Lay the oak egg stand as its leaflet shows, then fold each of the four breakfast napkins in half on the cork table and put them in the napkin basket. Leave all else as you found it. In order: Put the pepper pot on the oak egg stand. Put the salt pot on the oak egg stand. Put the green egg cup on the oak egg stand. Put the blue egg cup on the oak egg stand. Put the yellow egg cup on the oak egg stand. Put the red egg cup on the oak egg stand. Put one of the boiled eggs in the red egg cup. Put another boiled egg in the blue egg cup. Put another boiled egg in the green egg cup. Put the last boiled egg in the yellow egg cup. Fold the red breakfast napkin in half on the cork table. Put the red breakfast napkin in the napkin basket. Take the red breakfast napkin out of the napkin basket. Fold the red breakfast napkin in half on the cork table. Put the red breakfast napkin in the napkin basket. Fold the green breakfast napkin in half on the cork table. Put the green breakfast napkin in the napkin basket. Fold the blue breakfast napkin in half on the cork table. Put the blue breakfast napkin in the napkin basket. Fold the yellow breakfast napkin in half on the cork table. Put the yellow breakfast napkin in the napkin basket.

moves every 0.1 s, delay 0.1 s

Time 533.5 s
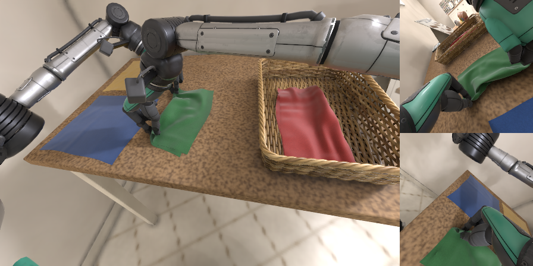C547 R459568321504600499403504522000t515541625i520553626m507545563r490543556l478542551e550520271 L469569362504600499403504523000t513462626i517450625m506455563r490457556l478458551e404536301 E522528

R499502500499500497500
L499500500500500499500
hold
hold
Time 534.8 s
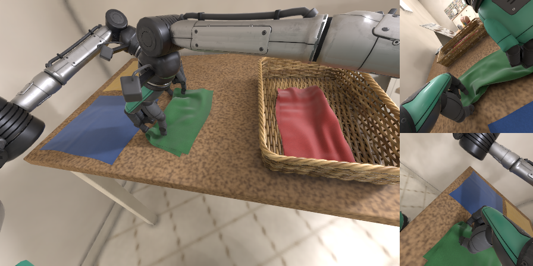C547 R460569320510599498403510522012t515529624i515568626m507543573r490540565l479540559e548519270 L470570362510599497403510522016t515475624i515431625m506457573r490459562l479460556e403538300 E522528

Ri500498500 L503500499i500501500r500500502
L502499499r500500502l500500502
L501499500t500499500r500501502
Lt501494499i501505499m500500499r500501500l501500500
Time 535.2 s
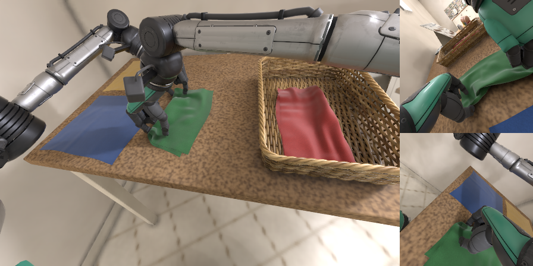C547 R461569320510599498403510522010t515529624i515565625m507543574r490540566l478539559e549519270 L471570362510599497403510522016t515475624i515431625m506457574r490459565l478460558e403538300 E522528

R501501499501500505500 L501501499501500505500t500499500i500501500m500499500r500500501l501500501
R502502499502500509500 L502502499502500508500t500501500i500499500
R502502500502500507500 L502501500502500506500m500500501
L500500500501500503500
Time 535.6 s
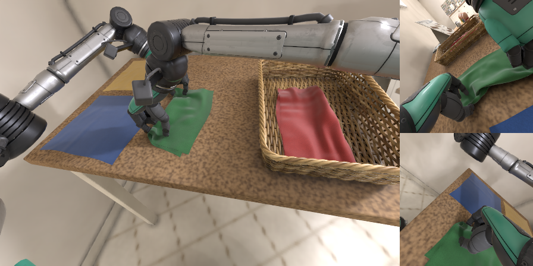C547 R461570320503600499403504522010t515529624i515565625m507543574r490540566l478539559e553521270 L472570362504600499403504522014t515473624i515433625m507456574r490460566l479461559e404537301 E522528

hold
hold
hold
hold
